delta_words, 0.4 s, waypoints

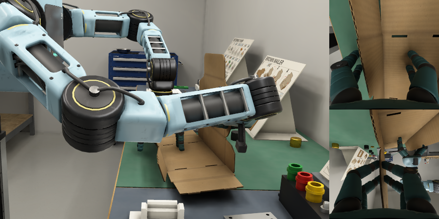R 158 205 834, -10 40 91, -99 -3 -10, 0, tips 19 -12 128, 19 1 125, -19 4 127, -19 -8 127. L 1 331 986, 1 100 -2, 99 -1 11, 100, tips 19 58 131, 19 -59 131, -19 -59 131, -19 61 131. Base. Camera 357, 1 22 98, 100 -4 0

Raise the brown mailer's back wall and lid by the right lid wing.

R right 8 down 14 near 4 tipaway 1 tipleft 4t500521488i500475479m500472478r500529479 L right 23 down 1 tipaway 1 ccw 1 tipleft 3 close 100t500458497i500560490m500561490r500437490 B500500500
